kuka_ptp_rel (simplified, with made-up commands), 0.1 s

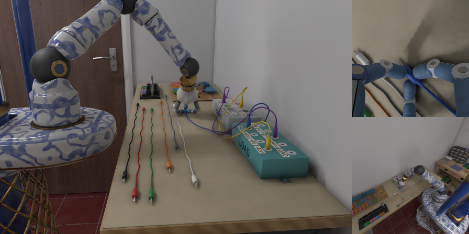R joints -43 48 -27 102 78 49 56, 500 317 855, 2 54 -84, -3 -84 -54, 14, tips 0 -15 133, 13 6 132, -14 6 133. Torso joints 539. Base. Camera 361 -862 1215, 8 95 -31, 100 -8 0

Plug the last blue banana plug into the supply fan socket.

GRIP(9.8)
SET_thumb({thumb_x 0.0, thumb_y -0.5, thumb_z -1.0})
SET_index({index_x 2.3, index_y 0.7, index_z -0.7})
SET_middle({middle_x -0.9, middle_y 0.1, middle_z -0.5})
